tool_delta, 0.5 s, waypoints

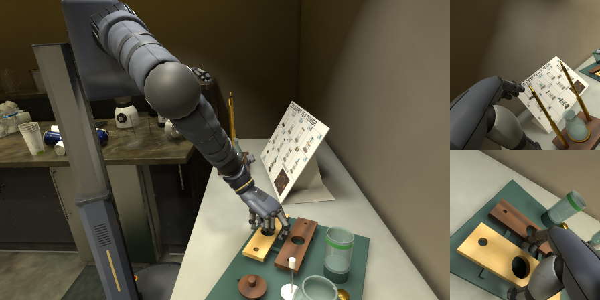R 85 494 613, 0 100 -1, 86 -1 -51, 69, tips 15 5 125, 24 89 125, 6 89 125, -10 40 66, -21 39 60. L -139 192 1297, 39 83 -40, -74 54 39, 96, tips 15 12 123, 21 -106 124, 4 -106 125, -13 -107 122, -28 -104 102. Camera 1383, -3 37 93, 100 7 0

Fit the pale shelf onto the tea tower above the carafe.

R500500506500500500490t500505500i500494500m500495500r500500499l500500500 L500500500
